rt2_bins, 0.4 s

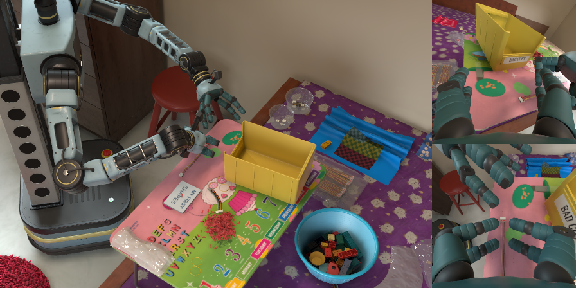R 477 -351 771, 48 52 -70, 74 -68 0, 13, tips 19 -14 109, 19 15 109, -19 15 109, -19 -15 109. L 550 -290 803, 31 -88 -35, -86 -42 29, 112, tips 19 66 131, 19 -66 131, -19 -66 131, -19 66 131. Camera 274 -1676 2259, 12 66 -75, 98 -18 0

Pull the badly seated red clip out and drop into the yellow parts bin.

0 128 128 128 128 128 128 227 128 128 128 128 128 128 128 128 128 128 128 128 134 128 117 144 87 117 0 128 128 128 128 128 128 128 128 128 128 128 128
